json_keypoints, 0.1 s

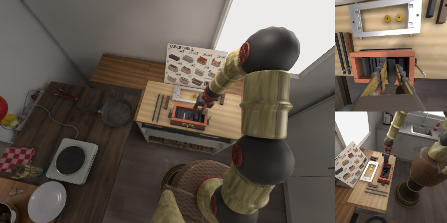R 489 179 128, -2 12 -99, 17 -98 -12, 26. Base. Camera 35 217 1045, 38 14 -91, 36 -93 0
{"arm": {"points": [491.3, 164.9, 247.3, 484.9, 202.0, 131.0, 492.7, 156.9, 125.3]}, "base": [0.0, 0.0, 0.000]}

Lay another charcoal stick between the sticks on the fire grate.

{"arm": {"points": [490.5, 165.1, 232.8, 486.5, 191.2, 115.2, 490.1, 170.3, 112.4]}, "base": [0.1, 0.2, 0.000]}
